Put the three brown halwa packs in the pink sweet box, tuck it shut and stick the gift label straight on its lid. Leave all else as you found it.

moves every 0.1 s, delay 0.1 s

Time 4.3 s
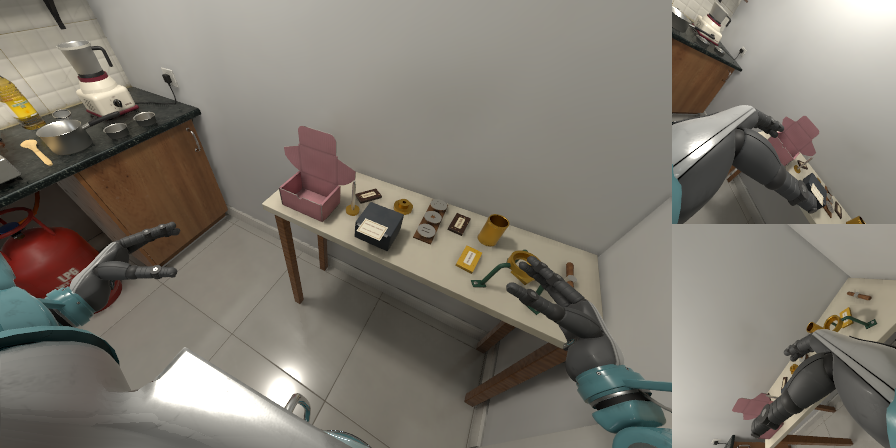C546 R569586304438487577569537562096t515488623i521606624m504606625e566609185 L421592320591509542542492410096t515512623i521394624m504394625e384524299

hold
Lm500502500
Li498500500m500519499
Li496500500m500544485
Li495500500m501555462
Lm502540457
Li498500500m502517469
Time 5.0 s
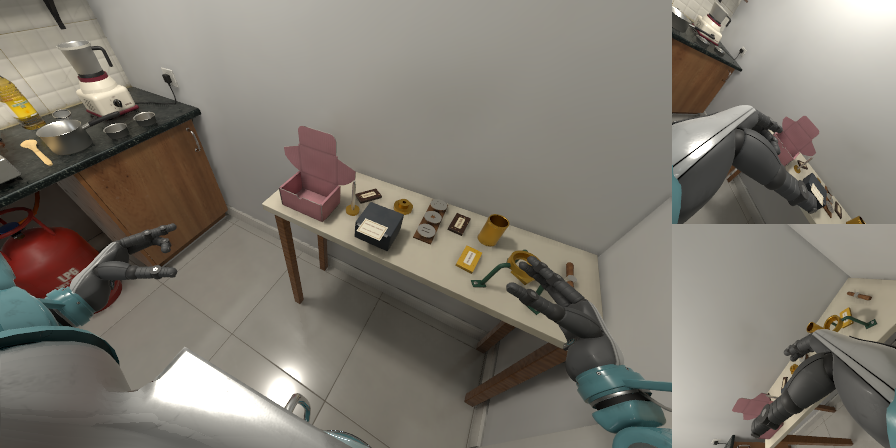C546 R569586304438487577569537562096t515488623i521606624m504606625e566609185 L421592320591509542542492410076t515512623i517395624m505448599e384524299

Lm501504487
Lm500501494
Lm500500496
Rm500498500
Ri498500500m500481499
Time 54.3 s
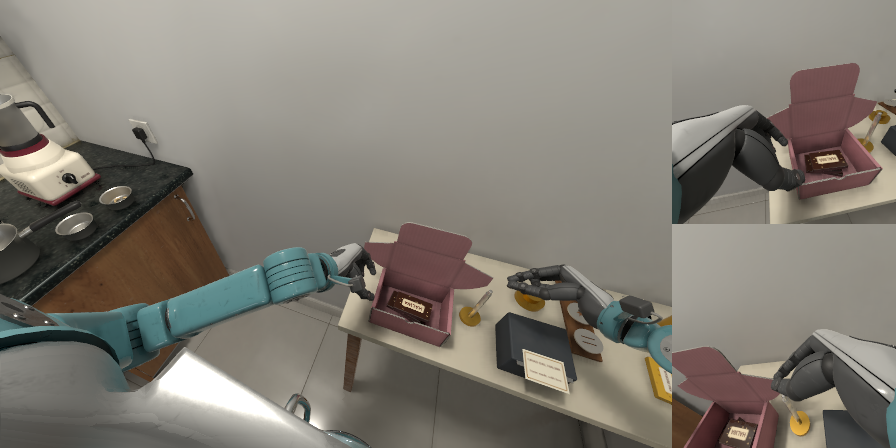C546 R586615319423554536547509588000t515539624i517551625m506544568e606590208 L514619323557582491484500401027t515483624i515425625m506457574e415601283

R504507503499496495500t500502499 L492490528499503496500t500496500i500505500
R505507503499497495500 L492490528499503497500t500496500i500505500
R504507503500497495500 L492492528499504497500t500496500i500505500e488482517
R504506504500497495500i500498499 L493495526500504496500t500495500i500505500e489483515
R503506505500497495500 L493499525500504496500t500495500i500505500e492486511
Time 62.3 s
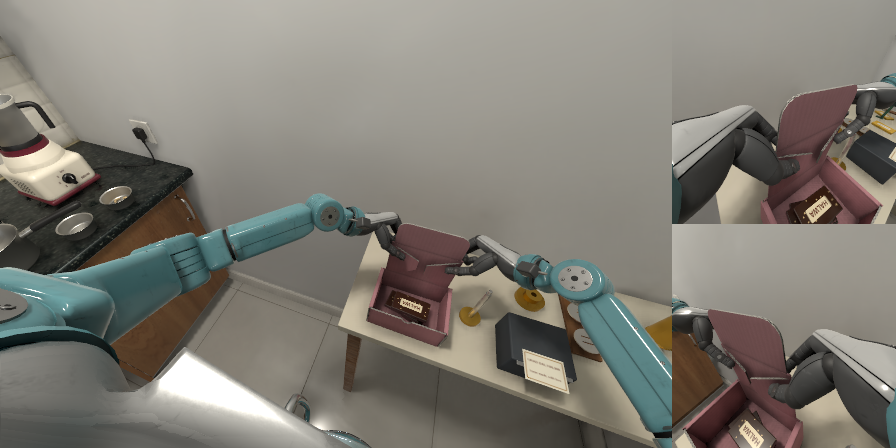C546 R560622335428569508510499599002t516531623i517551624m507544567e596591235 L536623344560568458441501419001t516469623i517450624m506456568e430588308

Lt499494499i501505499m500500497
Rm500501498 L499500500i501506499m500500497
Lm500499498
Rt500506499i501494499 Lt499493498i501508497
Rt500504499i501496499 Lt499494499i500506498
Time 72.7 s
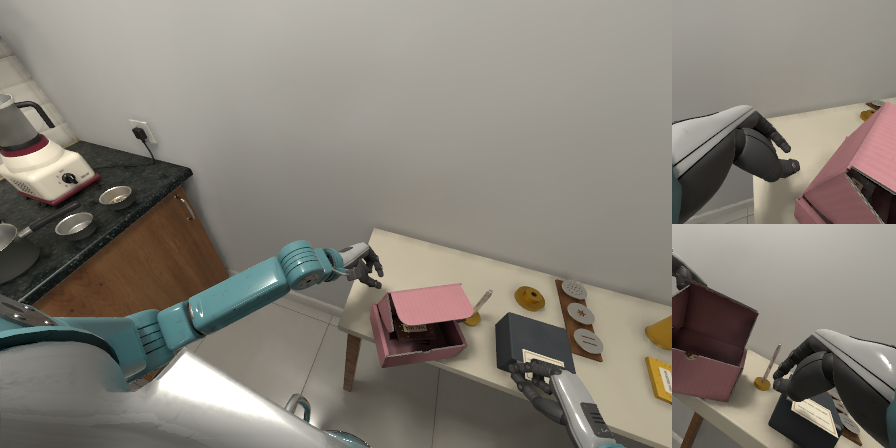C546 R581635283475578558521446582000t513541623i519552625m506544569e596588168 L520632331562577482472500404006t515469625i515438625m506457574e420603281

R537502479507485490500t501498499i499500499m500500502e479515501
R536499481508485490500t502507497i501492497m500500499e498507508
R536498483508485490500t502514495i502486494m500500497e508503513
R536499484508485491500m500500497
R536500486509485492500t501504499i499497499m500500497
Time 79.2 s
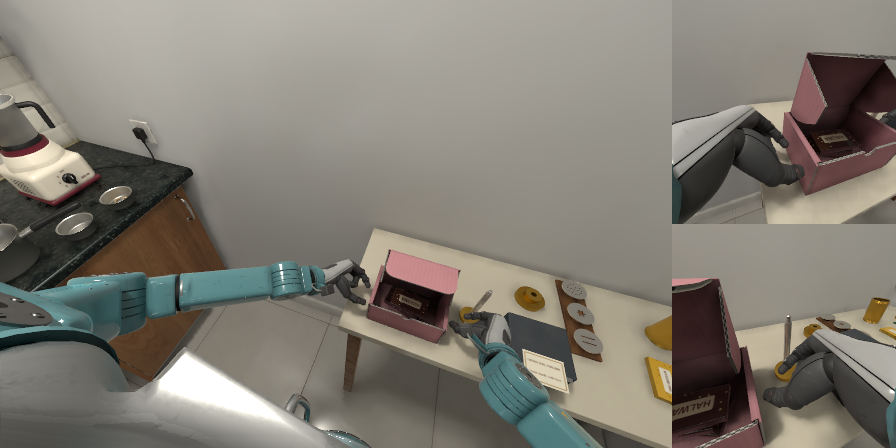C546 R571649313470578555588500547016t517524625i516567626m507544574e594600210 L513650332567571476466500406020t517478625i515429626m506457574e410592294

R502489493 L500494508495500501500
R503474484501500499500e516490487 L500486519489499502500
R504465479501499498500 L500481526486499503500
R503464478 L500481527485499504500
R499464481500499499500 L501481527484499504500
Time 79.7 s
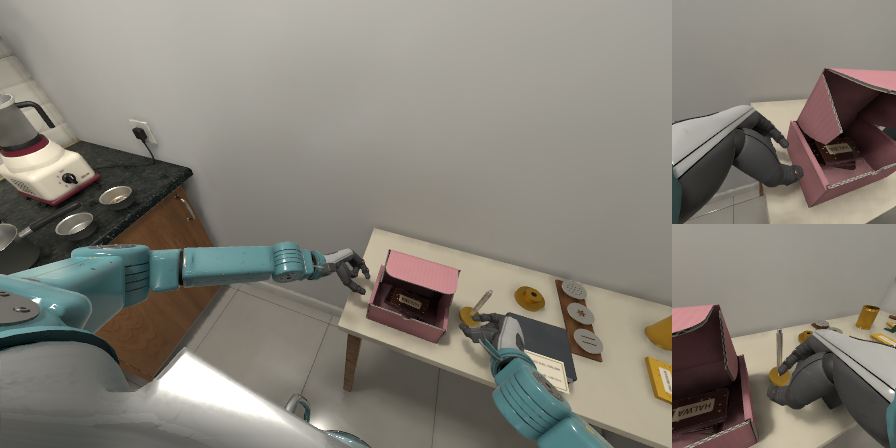C546 R572640308471578556588498548012t515528624i516567626m507544574e599596206 L513645338565568468467487406020t516478625i515429626m506457574e411583304

R494464486501499498500 L504482526484498503500
R489465492501499498500e506495502 L509483525484498503500e522479522
R485468497 L515484522484499503500e526488516
R480471502500499499500 L520484520485499503500
R476472507501498498500 L523486517485499503500
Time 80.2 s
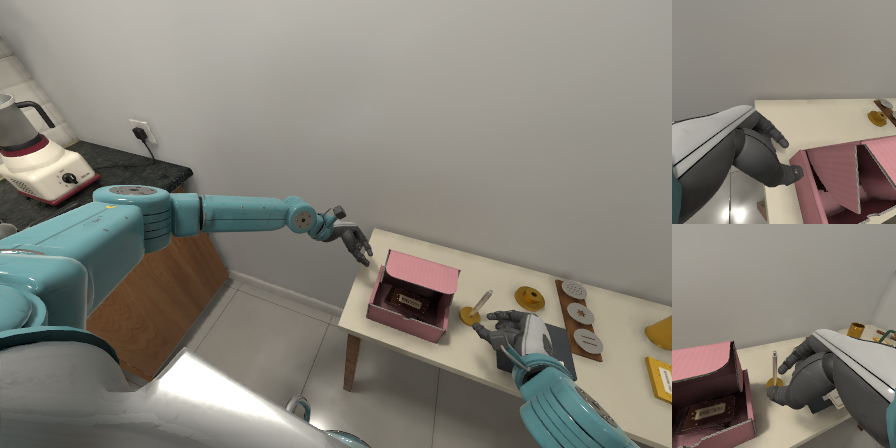C546 R568621301472578556587496549012t515528624i516567626m507544574e603593204 L516635351562561451471460413020t516478625i515429626m506457574e421570318

R472473510 L525489514484498503500
R471475511501499499500 L526491511484498503500
R471479513501499499500e480508533 L526493504485499503500
R471484514501499498500e479506534 L525496498485499503500
R468491518e475506533 L525499491485498503500
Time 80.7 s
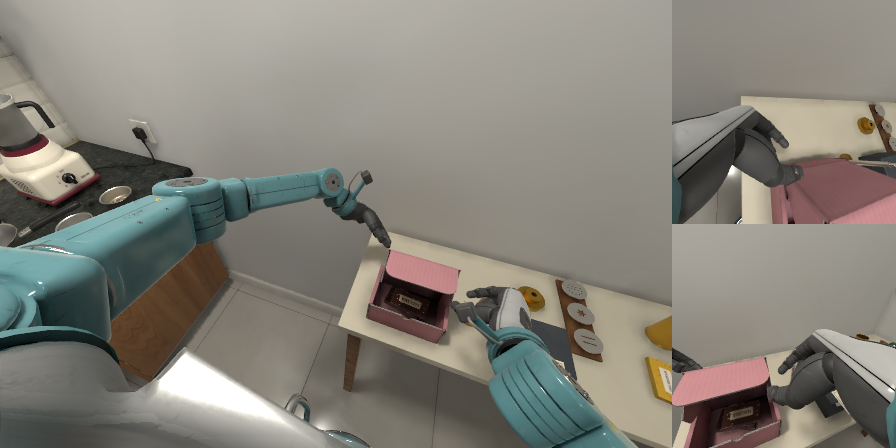C546 R554608306473578557586493551012t515528624i516567626m507544574e595598218 L529629357561547436475435428020t516478625i515429626m506457574e442569322

R466498522500499499500 L524502484485498503500
R466505525501498498500 L523505479485499504500
R467512525 L522506477485499504500
R477514517501499499500 L515505481490499502500
R490515506e494501502 L504504486496499501500
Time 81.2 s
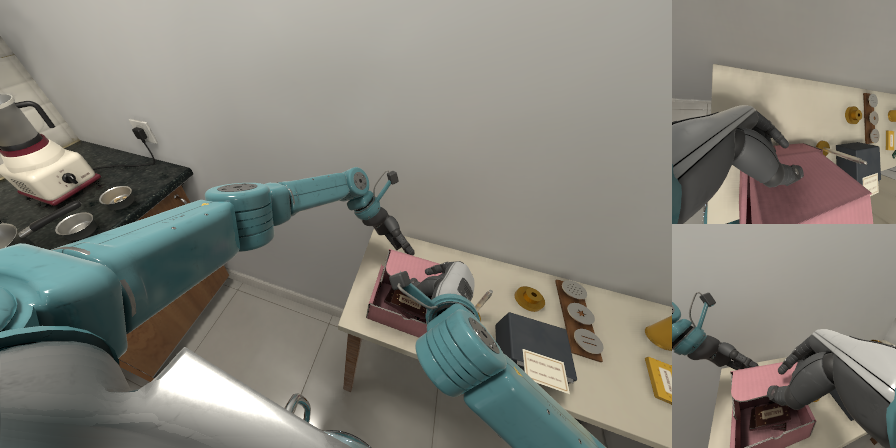C546 R536608318474578557584489553012t515528624i516567626m507544574e579601233 L542630348560531427481416449020t516478625i515429626m506457574e462570319

R496516497 L497503490
R498518493 L496503491
R497521491 L496503492
R497522491 L496502492t499500500
R497523492i499500500 L496502491503500499500
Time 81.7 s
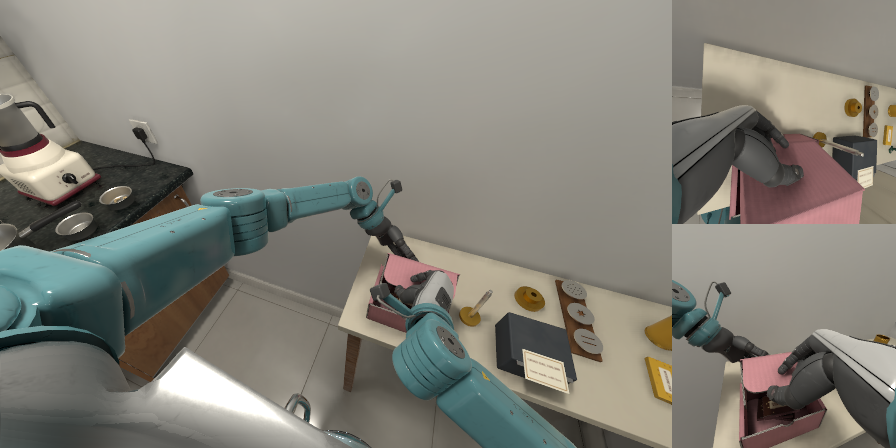C546 R533617317474578557584489553012t515528624i516566626m507544574e577603231 L542631342561529426482414452020t516478625i515429626m506457574e457572319

R497524493e501503491 L496503491507500497500
R498523495 L496503491512500495500e474501504
R499523497 L497503492515500494500e473498503
R500522499i500500499 L497503492516500494500t499500499
R500520500 L497503492516500494500
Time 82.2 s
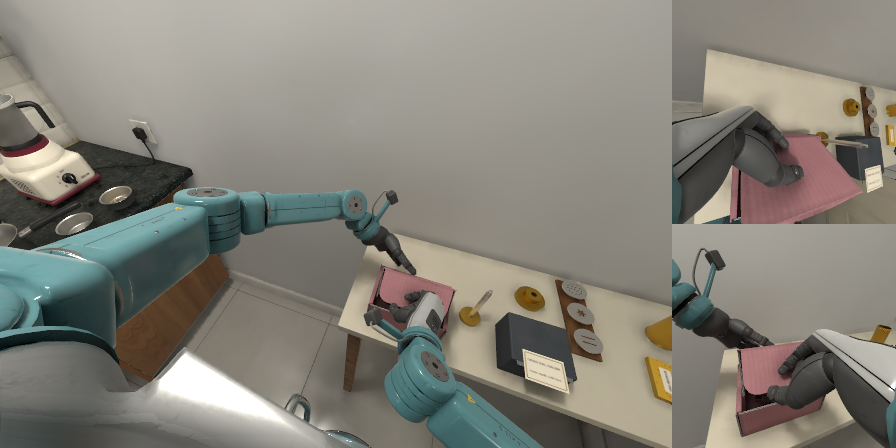C546 R531629314474578558584489553012t515528624i515566626m507544574e577605226 L541633338563537431477424439020t516478625i515429626m506457574e445573320

R500514501 L498503494511501495500
Lt498500500
Ri500502501
hold
Ri499502501 L500500500
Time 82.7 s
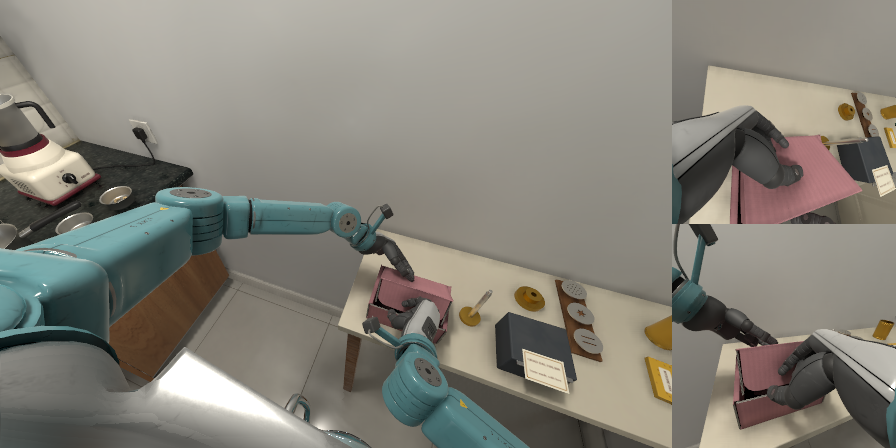C546 R531635314474578558584489553011t515528624i515564624m507544574e577606224 L540634336565543437472437428020t516478624i515429626m506457574e439573320

Ri499502501 Lt497500500
R500503500 L499501499503500499500
R500509499 L498503497509499497500
R500513499 L498504495512499496500t497500500
R499513499 L498504494513500495500
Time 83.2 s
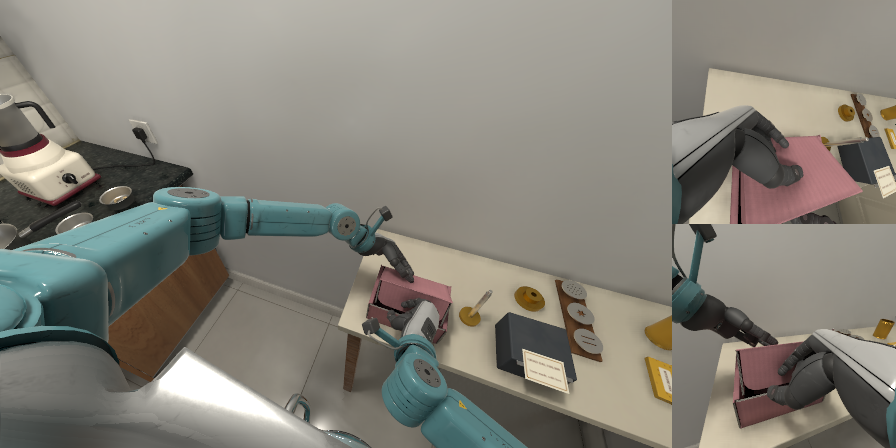C546 R531637313474578557584489553011t515528624i515564625m507544574e576606224 L540634335566545440472441424020t516478624i515429626m506457574e437573320

R500510499i500503500 L498504496510501496500
R500505499 L499502498505501498500
L500501499502500499500t497500500
Ri499503501
Ri499504501
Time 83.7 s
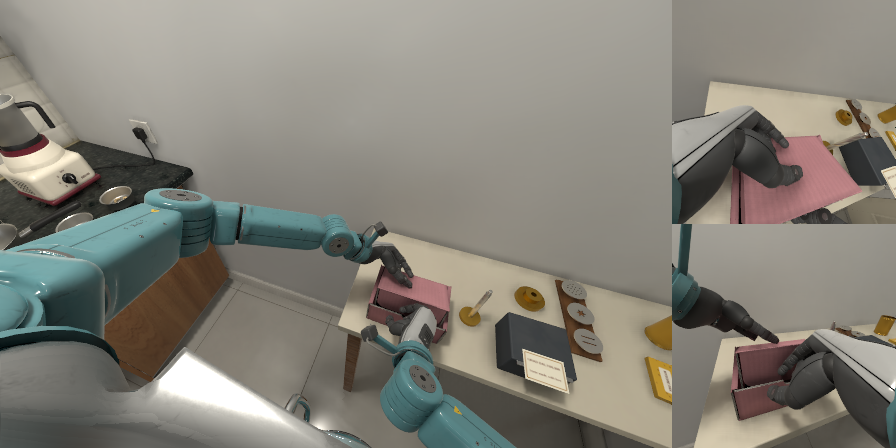C546 R531641313474578558584489553011t515528624i515564625m507544574e576606222 L539636334568550447469454417020t515478624i515429626m506457574e434574319

hold
R500500501e497502497 L500501500
Re487507487
Re477511479 Lt497501500
Re472512476
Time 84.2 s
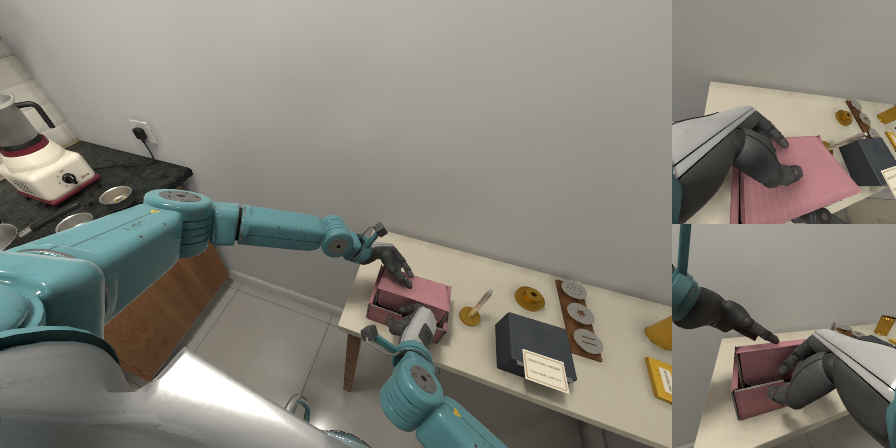C546 R531641313474578557584489553011t515528624i515565626m507544574e573608220 L539636334569550447469454417020t515477624i515429626m506457574e434574319

Re470510477
R501499501e468507479
R500499499t500497500i500507500e469505480 L500501500
R496500490t500496500i500508500e479503481 L499503499503500499500
R492502484i500508500 L499504497506500498500
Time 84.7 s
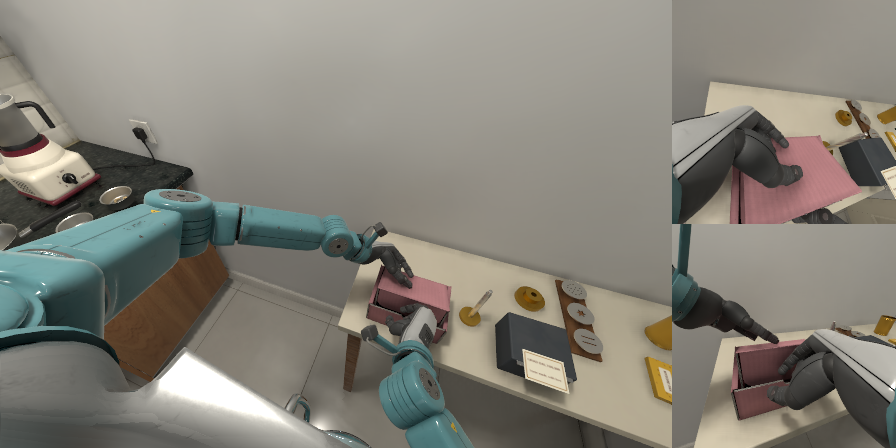C546 R531640312474578557584489553014t515527624i515567625m507544574e558612208 L539636334569550447468454417020t515478624i515429626m506457574e434574319

R494512488i500506500 L499504496509500497500
R497521495i500501500 L499504496511500496500
R499518500i500497500 L498505496513500494500
R500510502i500497500 L498506495515500494500
R501504502i500497500 L498508495516500494500
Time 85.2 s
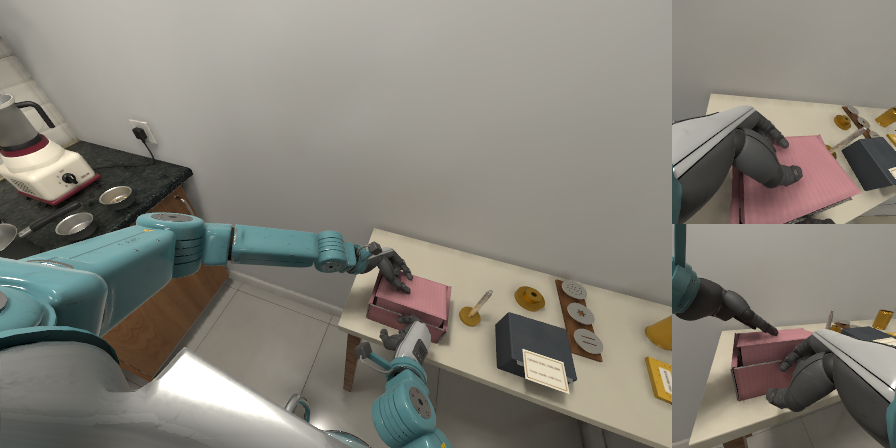C546 R529647308474578557584489553018t515524624i515571625m507544574e555613203 L538638332572554457466473410020t514478624i515429626m506457574e430581314

L498509496516500493500
Ri500499500 L499509497516500493500t499501500
L499509497515500494500
L499508498512499496500
L499507499508499497500
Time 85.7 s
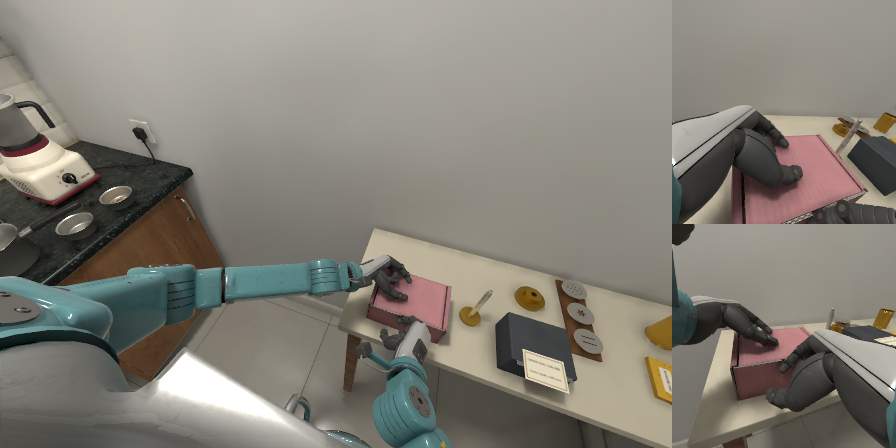C546 R529648308474578557584489553017t515524624i515569625m507544574e555613203 L538642331578556471464502407020t515477624i515429626m506457574e427595300

hold
R502498497 L499501500
R511488483i500501500 L495489502501499503500t495501500
R519480471500499500500e523497472 L488477504501499507500
R522482473500494498500e533494475 L479475507502498511500t499501500e478477519
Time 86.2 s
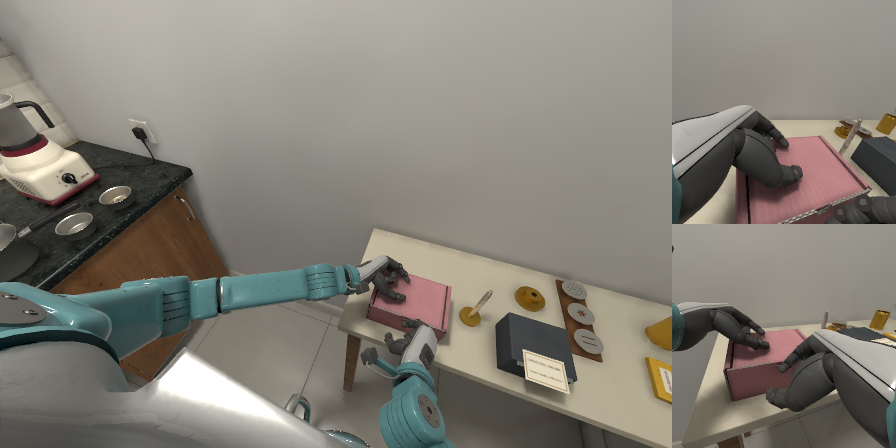C547 R532644304474578557584489553017t515524624i515569625m507544574e557612200 L536639331578558475465507406020t514478624i515429626m506457574e425597295

R522491482500489496500e539491483 L472483508502498514500t501500500e478474520
R524498491500486494500 L470487511501498516500t502500500
R526502493501484493500 L472489509501498515500
R530505493501483493500 L483493505501499509500
R533506491502483492500 L495498501500500503500
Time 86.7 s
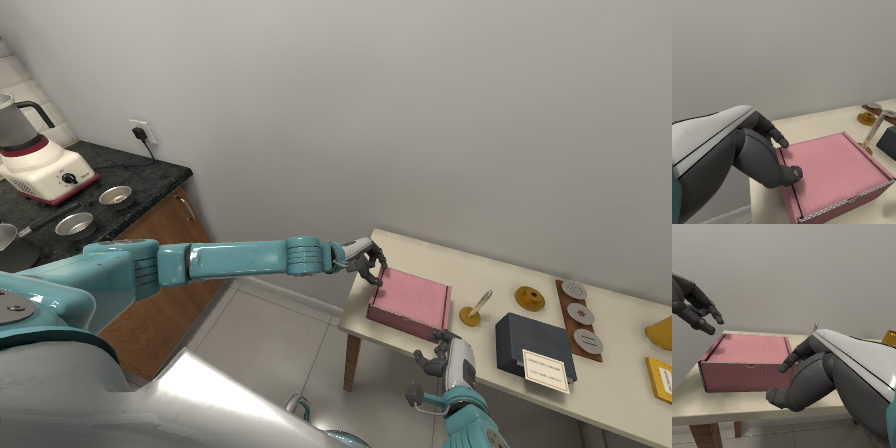C546 R543641296470580552571482568017t515524624i515570625m507544574e578607191 L523632335563575479468501405020t515478624i515429626m506457574e414585304

R536506490503484492500 L500500500
R538505488504485492500e541470487
R539503486505485492500e536470486
R539503485506485491500e527472483
R539502484506486491500e516477479
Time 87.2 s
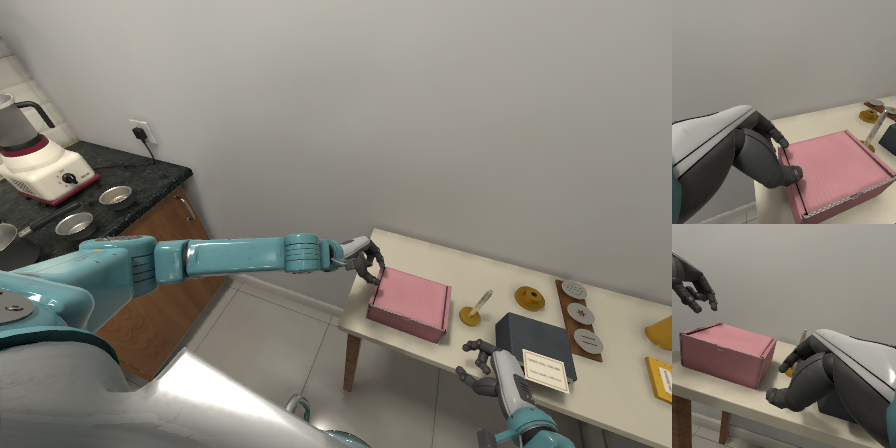C546 R565643290467581548542467585017t515524624i515570625m507544574e600593185 L521632335561577479468500405020t515478624i515429626m506457574e413584305

R539499483507486491500
R538498482508486491500
R537498481508486491500
R537497480508487490500
R537494481509488490500
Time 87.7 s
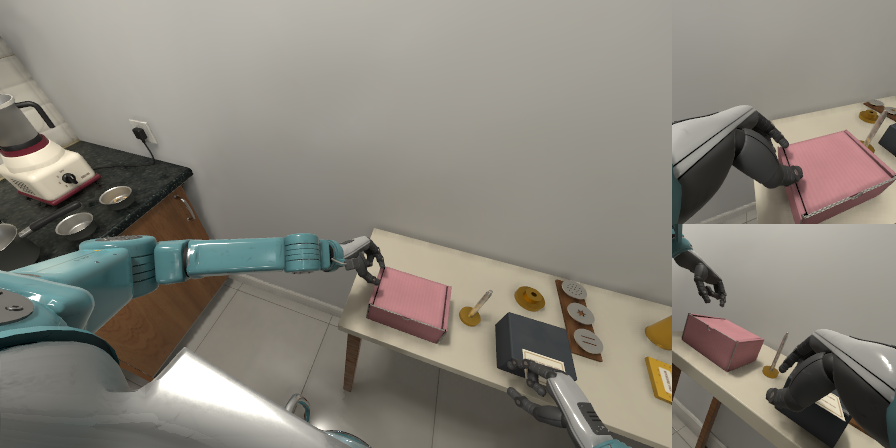C546 R585643281468580551512451586017t515524624i515570625m507544574e600587172 L521632335561577479468500405020t515478624i515429626m506457574e414584305

R535492482509488491500
R533492483510488491500
R532491484511488490500
R531491485511489490500
R530492486510489491500
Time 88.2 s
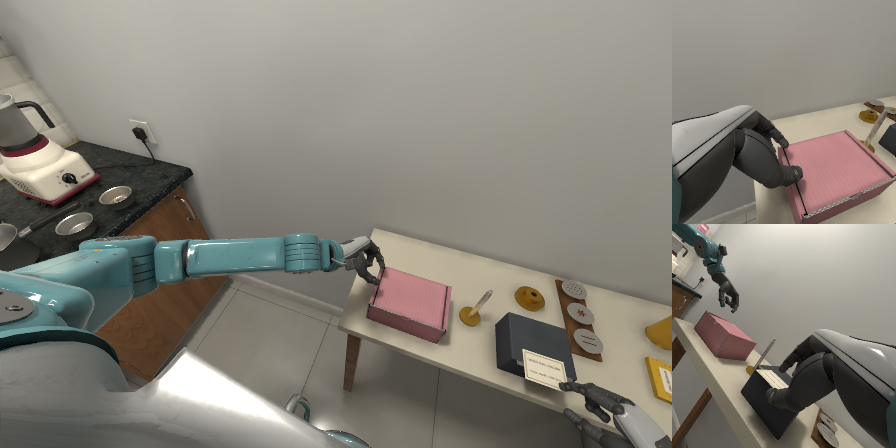C546 R604638272470576558484436575017t515524624i515570625m507544574e594590169 L521632335561577479468500405020t515478624i515429626m506457574e414584305

R527494488509490492500
R516496493506494495500
R505499497
hold
hold
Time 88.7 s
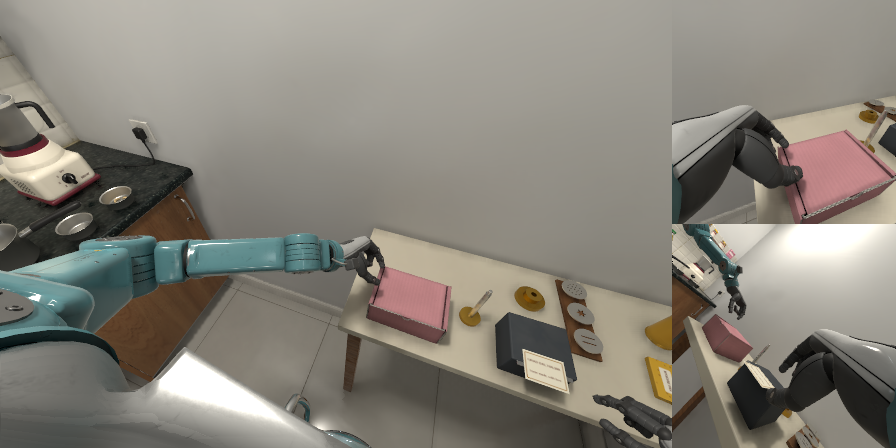C546 R613636268470572563470430565017t515524624i515570625m507544574e597590174 L521632335561577479468500405020t515478624i515429626m506457574e414584305

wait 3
R499501501
hold
hold
R500501500501499500500i500501500 Lt500499500i500501500
R498508504505499502500t500504500i500496500 Lt500495500i500506500
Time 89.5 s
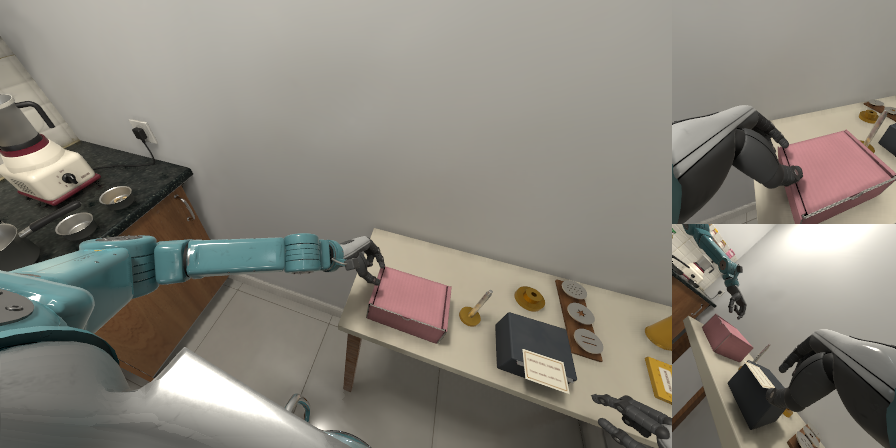C546 R613636268470572563470430565017t515524624i515570625m507544574e597590174 L521632335561577479468500405020t515478624i515429626m506457574e414584305

R496517509509500504500
R494520513512500506500t500504500 Lt500495500i500506500
R494518513512499505500t500503500i500496500 Lt500496500i500505500
R494512513508500504500t500503500i500496500 Lt500496500
R494507513505500502500t500503500i500496500 Lt500497499i500504499
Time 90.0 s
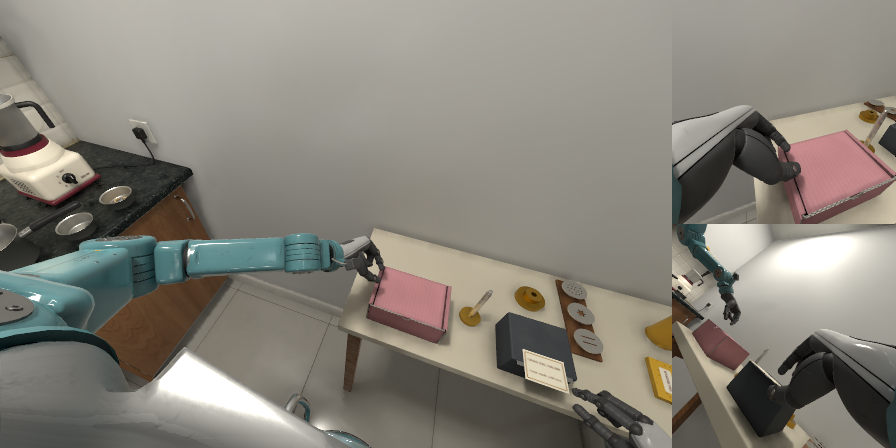C546 R610644274464557574475418551010t515529624i516565625m507544574e593599186 L521632335561577479468500405010t515472624i516437626m506457574e414584305

R493503512503500501500t500503500i500496500 Lt501491498i501509497m500500498
R494501512502500501500t499503500i500496500 Lt500499500i500499500m500500501
R497501508t499503500i500496500 Lm500500501
Rt500504500i501495500 Li499495501
Rt500504500i500495500
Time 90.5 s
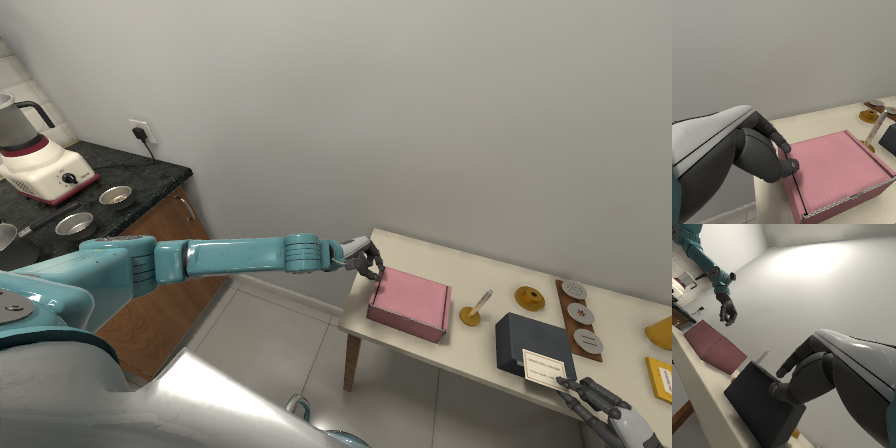C546 R607645279463553577477415548003t515534624i516558626m507544574e591601194 L521632335561577479468500405005t515468624i516438625m506457574e414584305

Rt500504500i500495500
Rt500504500i501495500
Rt500504500i500499499
R500500500t500501500i501496499
R500499501499500499500t501511496i502485494m500500498
